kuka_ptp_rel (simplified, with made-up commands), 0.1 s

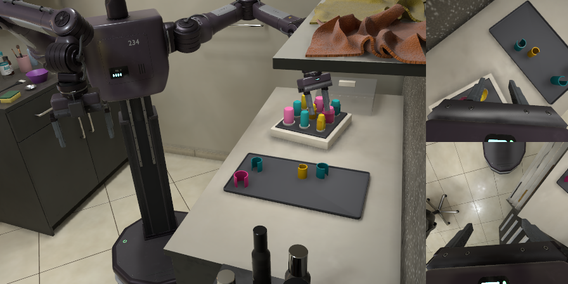R joints 136 17 -129 82 -75 45 146, 539 -133 328, 0 0 -100, 0 100 0, 110. L joints 68 118 -80 101 -56 11 -95, 330 628 162, 39 4 -92, 12 -99 0, 53. Torso joints 767. Base. Camera 1476 4 780, -85 17 -49, 24 97 -9

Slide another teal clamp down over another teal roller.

L: PTP_REL {A1 -0.49, A2 -3.68, A3 1.96, A4 -1.00, A5 -1.40, A6 -2.01, A7 2.90}
